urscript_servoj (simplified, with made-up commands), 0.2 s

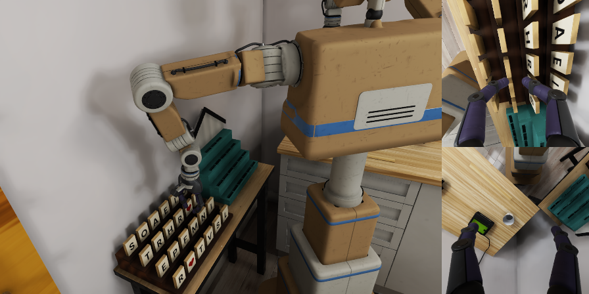R joints 126 3 -107 79 -83 38 73, 397 -101 1304, 0 0 -100, 0 100 0, 126, tips 0 -74 146, 0 74 147. L joints 67 100 -137 118 -17 -29 -44, 88 527 942, 8 11 -99, 68 72 13, 22, tips 0 20 146, 0 -19 146. Torso joints 715. Base. Camera -705 515 1646, 85 -12 -51, -18 -98 -6
right: servoj([2.2052, 0.0538, -1.8637, 1.3858, -1.4564, 0.6672, 1.2753])
right: rq_move(0)
right: set_thumb([0.000, -0.074, 0.146])
right: set_index([0.000, 0.074, 0.147])
left: servoj([1.1746, 1.7375, -2.3857, 2.0558, -0.3016, -0.4978, -0.7705])
left: rq_move(210)
left: set_thumb([0.000, 0.020, 0.146])
left: set_index([0.000, -0.019, 0.146])
set_torso([0.715])
set_base([0.000, 0.000, 0.0000])

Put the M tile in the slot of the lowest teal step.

right: servoj([2.2056, 0.0543, -1.8632, 1.3870, -1.4567, 0.6670, 1.2760])
left: servoj([1.0669, 1.6460, -2.4478, 2.0003, -0.1095, -0.5006, -0.6999])
set_base([0.000, 0.000, 0.0001])
